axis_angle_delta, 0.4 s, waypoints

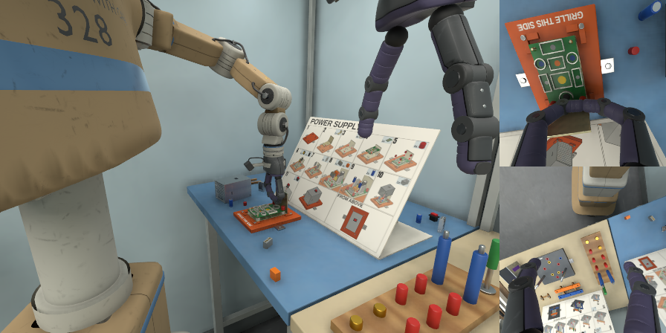R 392 -116 309, 0 0 -100, 0 100 0, 126, tips 0 -74 146, 0 74 147. L 344 383 30, 1 0 -100, -27 96 0, 0, tips 0 6 126, 0 -5 127. Base. Camera 238 -349 350, 5 96 -27, 100 -6 -3

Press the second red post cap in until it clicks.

right position: 0.1 0.2 0.0; rotation: -0.89 0.41 0.18 0.1
left position: 0.1 0.1 -0.1; rotation: -0.22 0.98 -0.04 0.1; thumb: 0.0 -2.4 -1.8; index: 0.0 3.4 -3.2
base: 0.0 0.0 0.0
